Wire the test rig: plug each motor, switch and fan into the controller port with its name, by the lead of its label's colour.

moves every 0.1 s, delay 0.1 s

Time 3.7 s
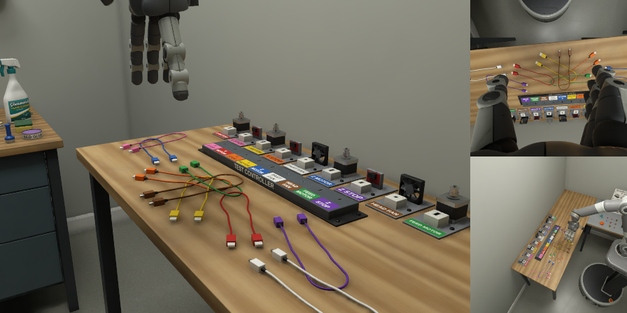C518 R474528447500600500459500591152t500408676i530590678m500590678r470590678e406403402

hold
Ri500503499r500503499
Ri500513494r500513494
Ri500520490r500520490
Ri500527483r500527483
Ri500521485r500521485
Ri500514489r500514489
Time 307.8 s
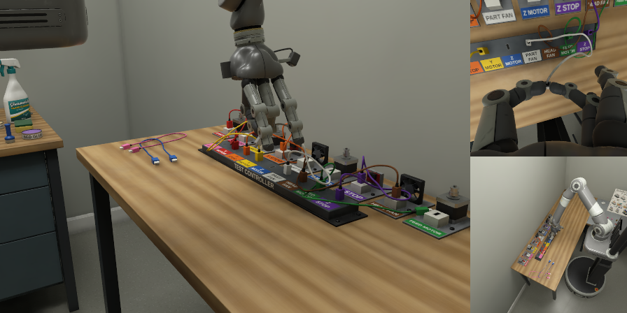C518 R519559473518598488532483407005t500483658i530594676m500512660r470594676e497406433

R523500545510497480500e499509529
R527505541510494480500e515524510
R531510538511492480500e527538496
R534515534513491482500e527541495
R534521528513489484500e526545495
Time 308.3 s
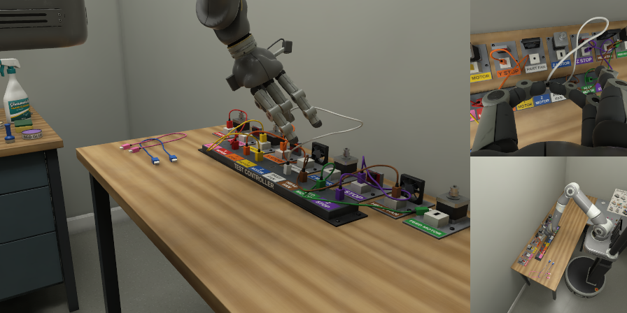C518 R533561498551586508533489406005t500483658i530594676m500512660r470594676e500415445

R528524520510491487500e525546491
R521523512507494491500t500513493m500480488e520542491
R515519506505497494500e513532495
R509513502503499496500e508521497
R504507501
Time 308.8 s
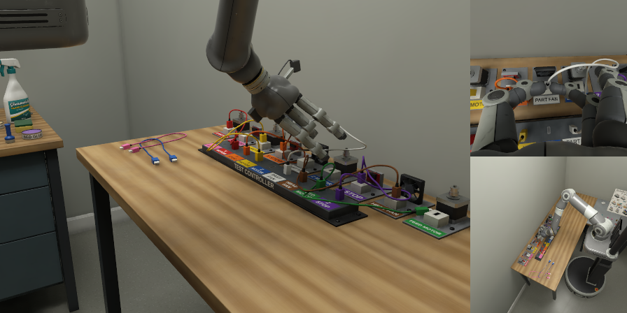C518 R546572509563572529544497410005t500483659i530594676m500512661r470595676e510435443

Rt500511494i500499500m500484491r500499501
R501500499500500499500t500507496m500489494
hold
hold
Ri500501500
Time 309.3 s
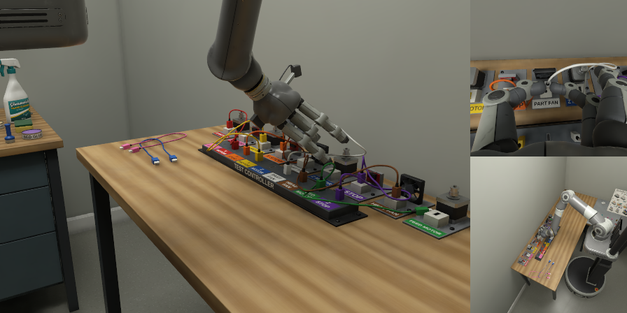C518 R547573509565570530544497410005t500483659i530594676m500512661r470594677e511438443

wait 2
R497505500499499499500
R495510499498498498500
R496510499498498498500
R498508500
R499506500
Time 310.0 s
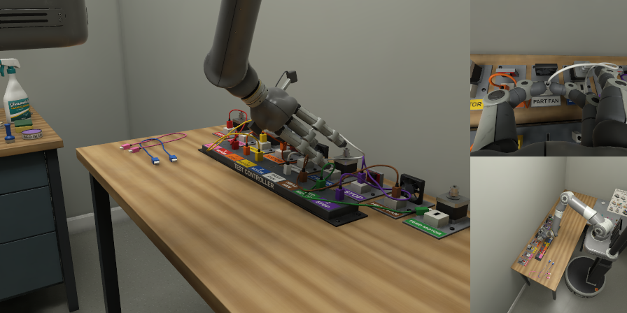C518 R545577509566569530546494411005t500483659i530594676m500512661r470594677e512441444

R499504499
R500502499
R500502500
hold
R500501501
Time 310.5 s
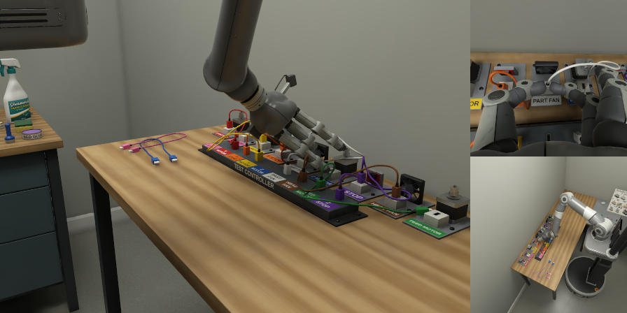C518 R545579509566569529546494411005t500483659i530594676m500512661r470594677e512443445

R500501500r500501499
R500501499
Rt500508495m500487493
R500502500t500509495m500485492
R501503500t500510494m500484490
